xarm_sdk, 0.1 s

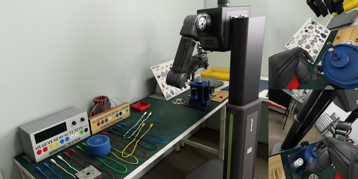R 281 -141 250, -8 2 -100, -72 69 7, 10, tips 14 23 90, 15 56 92, 5 36 62, -9 34 56, -18 32 50. L 289 14 193, 10 -3 -99, -96 27 -10, 10, tips 14 -24 90, 14 -55 92, 6 -37 62, -8 -33 56, -18 -33 50. Base. Camera -779 1151 627, 81 -50 -29, -55 -83 -8
right.set_servo_cartesian([281.3, -140.5, 249.8, 175.8, -2.3, -133.7])
right.set_gripper_position(110)
right.move_thumb(14.3, 23.1, 90.3)
right.move_index(14.9, 55.9, 91.9)
right.move_middle(4.8, 36.2, 61.8)
right.move_ring(-8.6, 33.7, 55.8)
right.move_little(-18.0, 32.3, 49.6)
left.set_servo_cartesian([289.1, 13.5, 192.5, -174.2, -0.2, -105.7])
left.set_gripper_position(106)
left.move_thumb(14.4, -23.5, 90.4)
left.move_index(14.5, -55.3, 91.7)
left.move_middle(5.7, -36.9, 62.4)
left.move_ring(-8.5, -33.4, 55.8)
left.move_little(-17.6, -33.3, 49.9)
base.move(0.0, 0.0, 0.0)

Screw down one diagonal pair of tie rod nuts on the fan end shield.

right.set_servo_cartesian([253.6, -121.8, 236.8, 174.8, -1.7, -121.9])
right.move_thumb(14.3, 22.5, 90.0)
right.move_index(14.0, 56.4, 91.7)
right.move_middle(4.8, 36.3, 61.9)
right.move_ring(-8.6, 33.8, 55.9)
right.move_little(-17.7, 32.3, 49.6)
left.set_servo_cartesian([289.8, 14.5, 189.8, -173.9, 0.3, -104.1])
left.set_gripper_position(111)
left.move_thumb(14.0, -23.1, 90.2)
left.move_index(15.3, -55.4, 92.2)
left.move_middle(5.7, -37.0, 61.7)
left.move_ring(-8.5, -33.3, 55.7)
left.move_little(-17.9, -33.4, 49.7)
